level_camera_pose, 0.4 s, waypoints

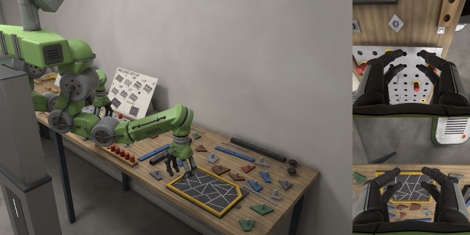R 18 716 1038, 0 100 0, -76 0 65, 44, tips 18 -30 146, 18 30 147, -18 30 147, -18 -30 147. L -428 763 1666, -1 100 1, -67 0 -74, 34, tips 18 25 147, 18 -25 147, -18 -25 147, -18 25 146. Base. Camera 873, 0 41 91, 100 0 0
R505679510500600500424500565044t500500500i500500500m500500500r500500500 L393691667499600501433500426034t500500500i500500500m500500500r500500500 B500500500

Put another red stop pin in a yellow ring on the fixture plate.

R505679509500600500424500565044t500501500 L408692633500600500433500426034t500501499i500500499
